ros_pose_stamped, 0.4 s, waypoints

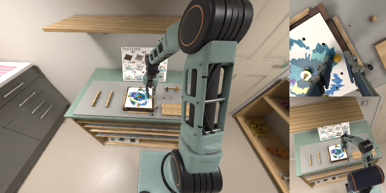R 487 129 938, 0 0 -100, -25 -97 0, 29. Base. Camera -2 140 1490, 65 4 -76, 6 -100 0
pose: {position: {x: 0.4869, y: 0.1287, z: 0.9375}, orientation: {x: 0.992, y: -0.124, z: -0.001, w: 0.002}}
gripper: {position: 0.0291}
base: {forward: 0.0000, left: 0.0000, turn_left: 0.000}

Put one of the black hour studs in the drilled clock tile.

pose: {position: {x: 0.4348, y: 0.0900, z: 0.9502}, orientation: {x: 0.940, y: -0.340, z: 0.000, w: 0.001}}
gripper: {position: 0.0264}
base: {forward: 0.0003, left: -0.0004, turn_left: 0.000}
